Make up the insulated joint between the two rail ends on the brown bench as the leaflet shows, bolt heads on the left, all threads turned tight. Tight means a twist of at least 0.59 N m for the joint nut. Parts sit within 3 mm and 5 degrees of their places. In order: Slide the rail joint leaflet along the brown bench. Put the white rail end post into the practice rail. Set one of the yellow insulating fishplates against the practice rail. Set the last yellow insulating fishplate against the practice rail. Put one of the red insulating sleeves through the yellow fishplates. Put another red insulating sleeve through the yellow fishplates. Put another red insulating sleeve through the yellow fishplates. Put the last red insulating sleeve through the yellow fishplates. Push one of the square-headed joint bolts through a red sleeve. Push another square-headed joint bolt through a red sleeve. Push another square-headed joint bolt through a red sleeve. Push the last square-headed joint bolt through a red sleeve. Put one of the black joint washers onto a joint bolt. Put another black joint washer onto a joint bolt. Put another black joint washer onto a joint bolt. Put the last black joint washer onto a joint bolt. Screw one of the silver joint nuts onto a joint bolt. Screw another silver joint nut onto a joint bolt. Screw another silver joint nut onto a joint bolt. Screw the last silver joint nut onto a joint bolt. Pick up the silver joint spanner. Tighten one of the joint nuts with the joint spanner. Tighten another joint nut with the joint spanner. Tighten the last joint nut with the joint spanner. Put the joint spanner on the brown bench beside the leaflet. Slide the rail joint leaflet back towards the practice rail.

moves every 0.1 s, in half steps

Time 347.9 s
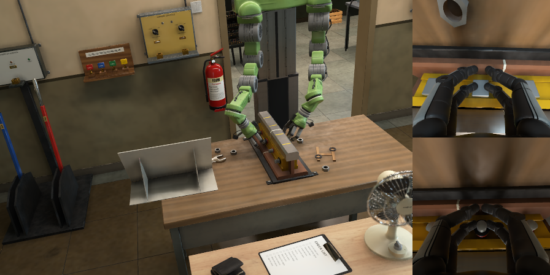C529 R541762686550586509483500599005t518489645i518510644m482516647r482485646e534703753 L577761692442581491516500401011t518514647i518486647m482486646r482513646e634704772

R514498503t500506498i500492497m500485494r500514494
R512498503t500510496i500486494m500480491r500519492 Lr500509503
hold
Rt500502499i500496498m500485494r500514494
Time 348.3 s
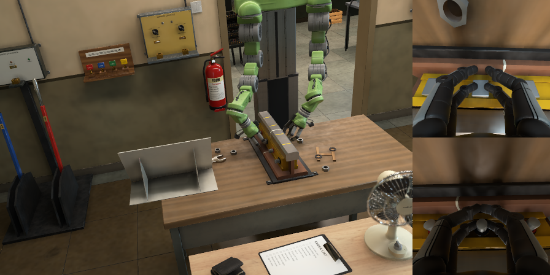C529 R542762686550586509483500599000t518493643i518505642m482515646r482487646e535703754 L577761692443581491517500401011t518514647i518486647m482486646r482513646e634704772

Rt500495502i500507503m500495499r500503499
Rt500494502i500508503m500496499
Rr500503499
Rt500503499i500496498m500488496r500510496
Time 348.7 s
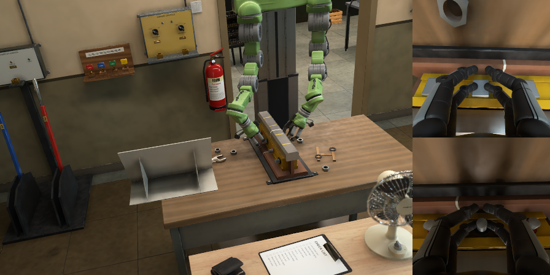C529 R543762686550586509483500598008t518488645i518512645m482516646r482485646e535703754 L577761692442581491517500401011t518514647i518486647m482486646r482514646e634704772

Rt500510496i500487494m500481492r500517493
Rt500510496i500486494m500480491r500519492 Lr500510503
R502500502500502500500t500503498i500494497m500483493r500515494
Rt500492502i500507502m500496498r500502498
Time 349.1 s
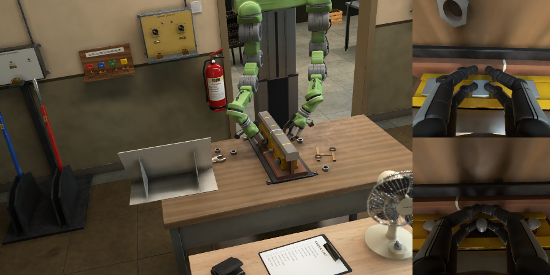C529 R543762686549586509483500599000t518493643i518505642m482515646r482486646e535703754 L577761692443581491516500401011t518514647i518486647m482486646r482514646e634704772

Rt500480503i500521504m500511500r500488501
R502498502t500477503i500526504m500516500r500483501 Lm500492503
Rm500518501r500482501 Lr500510504
Ri500510501m500510500r500490500
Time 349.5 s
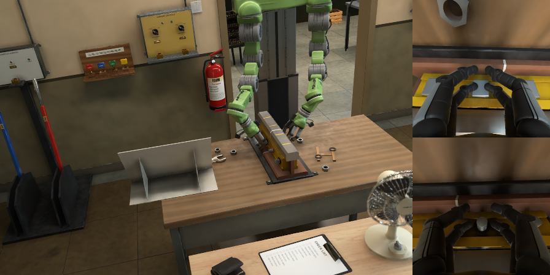C529 R543762686549586508483500599042t518470647i518528646m482529646r482472647e535703754 L577761692442581491516500401011t518514647i518486647m482486646r482514646e634704772

Rt500498500m500503500r500497500
hold
R484494498 L496496500
R460484494498498500500 L512494503
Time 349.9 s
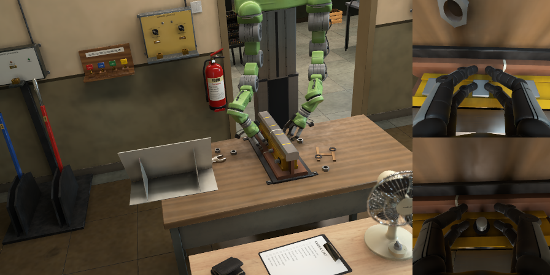C529 R543761686550586509483500599047t518468647i518531647m482532646r482468646e535703754 L577761692442581491516500401011t518514647i518486647m482484647r482515647e634704772

R459456490494496503500 L534488501500498500500
R487422491485494511500 L557480498502494498500m500502499r500502500
R517396494476490516500 L569468493504490496500m500506498r500494498
R532392497472488519500 L574462487509482493500m500506498r500492497
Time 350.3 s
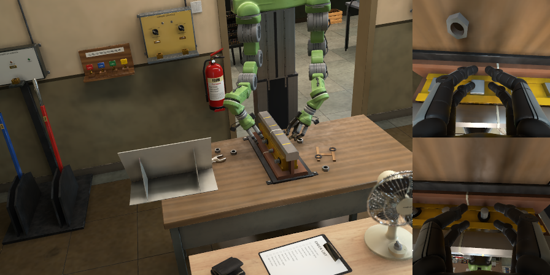C529 R538748683544590502479508597047t518468647i518531647m482532646r482468646e535699756 L586757691443582490520501402011t518514647i518486647m482482648r482521649e637704774

R539398494472486521500 L572460483513476491500
R545408488472484523500 L567458477513472491500m500502499
R556424482472484523500 L565458474513468489500r500498499
R568442479469484525500 L565458476515466487500
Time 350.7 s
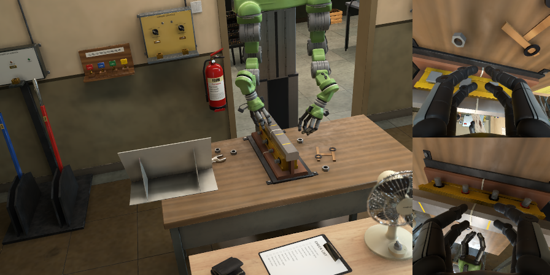C529 R547729681529595486467524591047t518468647i518531647m482532646r482468646e540697761 L601749686451586487539508408011t518514647i518486647m482486647r482515647e639700772

R581460476471484527500 L564458478515462487500r500499500
R587478475471482529500 L564458478513460487500
R589490473473482531500 L566458479513458487500
R587496475473484531500 L566458479513456489500
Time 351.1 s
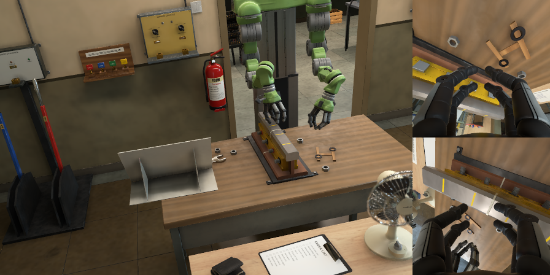C529 R563724674512594469450532580047t518468647i518531647m482532646r482468646e547701761 L614741682462591484563513424011t518514647i518486647m482486646r482514647e640695768

R587498475475484534500 L564458478511454489500
R585500474476484534500 L562458480509454489500
R585500474476484534500 L563458478507454489500
R585502474478486536500 L564458478507454489500
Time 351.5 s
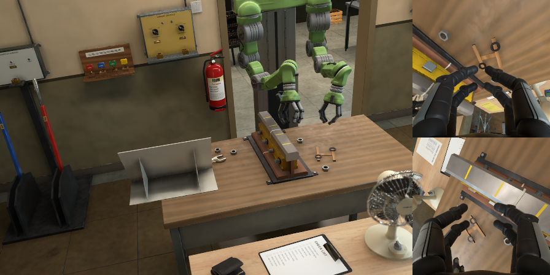C529 R580724668494589454434531568047t518468647i518531647m482532646r482468646e555704758 L628733677475595480585512449011t518514647i518486647m482486646r482514647e642689765

R585508474480486536500 L564458478507456489500
R583516474482488534500 L564458478505456490500
R575534477484488535500 L564458478501456490500
R566550481484490535500 L562458480501458492500
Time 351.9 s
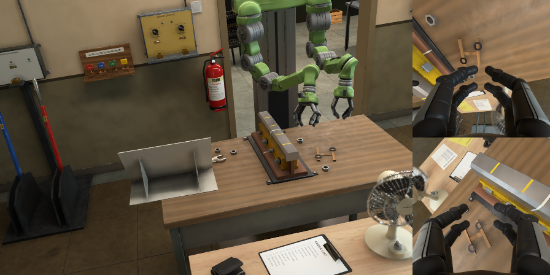C529 R597727662477579443422520559047t518468647i518531647m482532646r482468646e566704755 L642724672488597477598507479011t518514647i518486647m482486646r482514647e644684761

R554568485487490533500 L564458480499462492500
R541580488489492529500 L564458480499464492500
R531592491489492527500 L560460480499468494500
R525598492491494525500 L556460480498472496500
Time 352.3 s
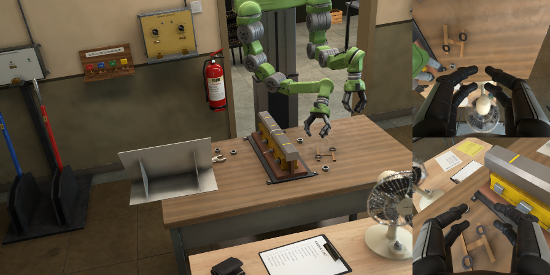C529 R606740659465569436416508554047t518468647i518531647m482532646r482468646e573705753 L654717668498597475600503502011t518514647i518486647m482486646r482514647e647679756

R519594494494496519500 L550468483498478496500
R508578497 L537476488498486496500
R500556502 L521484494498492498500
R494528503 L508490499
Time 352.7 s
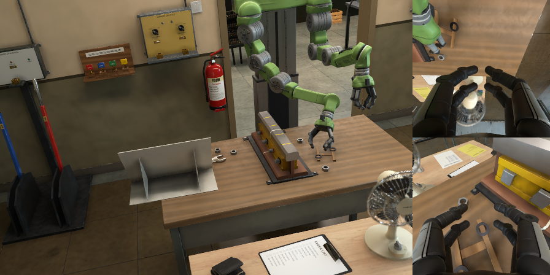C529 R610758658459562433414500552047t518468647i518531647m482532646r482468646e578705751 L664711664503597475599501516011t518514647i518486647m482486646r482514647e649675752

hold
R494500501500500500500
hold
hold
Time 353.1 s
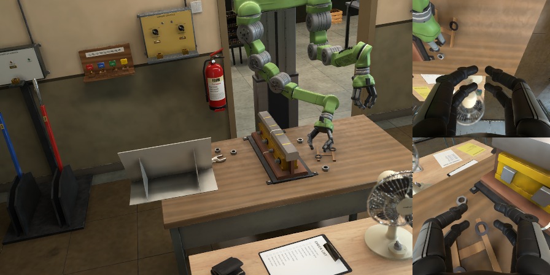C529 R609759658459562432414500551047t518468647i518531647m482532646r482468646e578705751 L664711664503597474599501517011t518514647i518486647m482486646r482514647e649675752

L498498502
hold
hold
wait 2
L498498504
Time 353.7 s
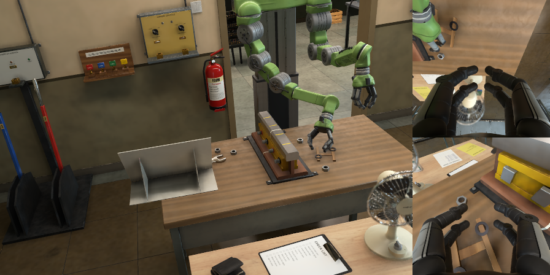C529 R609759658459562433414500552047t518468647i518531647m482532646r482468646e578705751 L664711664503597474599501517011t518514647i518486647m482486646r482514647e649675752

hold
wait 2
R500514504
R500532504
R498538504
